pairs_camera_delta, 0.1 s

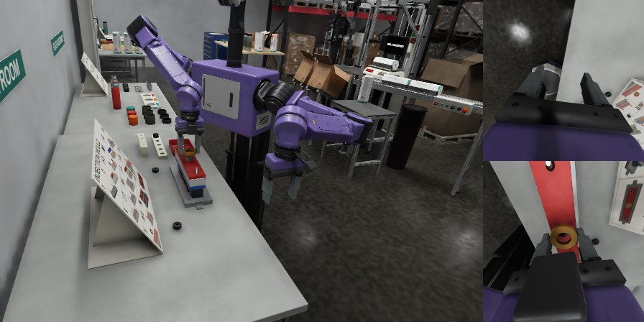R -194 -41 1157, -8 90 44, -92 9 -37, 51. L 106 95 866, -8 90 44, -93 9 -37, 72. Base. Camera 635, 8 -90 -44

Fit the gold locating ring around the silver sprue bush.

R: position x=+1 y=+6 z=+3 rotation rx=-0.1 ry=+0.0 rz=-0.1 grip=-10 | L: position x=+0 y=+0 z=+0 | base forward=+0 left=+0 turn_left=+0.0
